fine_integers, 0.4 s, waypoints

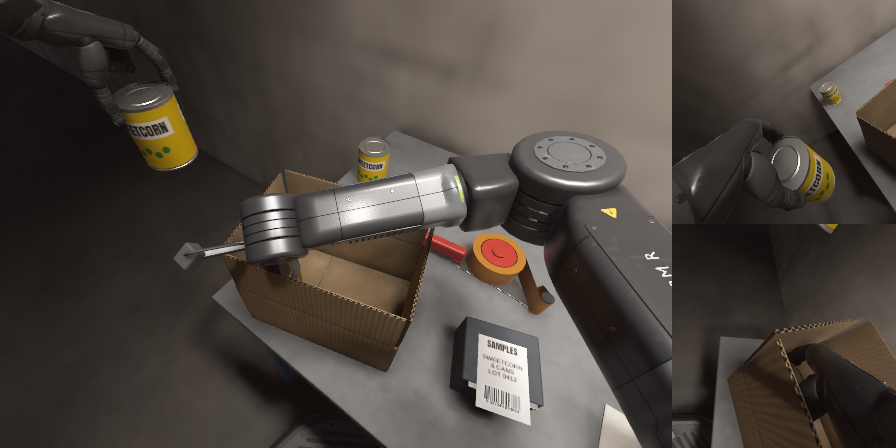R 370 142 123, -13 -5 -99, 92 38 -14, 79, tips 15 1 125, 23 95 125, 6 95 126, -10 43 56, -22 42 51. L 511 339 367, 8 -4 -100, -90 42 -9, 79, tips 15 1 125, 24 -93 126, 6 -93 126, -10 -43 56, -22 -42 51. Base. Head 5 47. Camera 101 11 598, 64 6 -77, 9 -100 0
37006,14224,12327,-17004,-25409,1810,7900,1453,77,12505,2328,9468,12543,619,9487,12550,-1026,4320,5598,-2205,4188,5051,51057,33918,36721,-16643,26094,-1173,7869,1512,58,12476,2355,-9306,12576,606,-9314,12564,-1032,-4285,5564,-2224,-4198,5085,0,0,0,889,8197

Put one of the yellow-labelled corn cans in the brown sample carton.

36882,14220,11312,-17007,-25413,1798,6427,1585,2985,12430,2116,7506,12623,756,8089,12455,-1060,4264,5580,-2167,4190,5040,50979,33865,36999,-16635,26088,-1198,6411,1667,-3174,12294,2201,-7540,12633,615,-8022,12453,-1043,-4304,5528,-2161,-4155,5091,7,-4,-1,881,8196
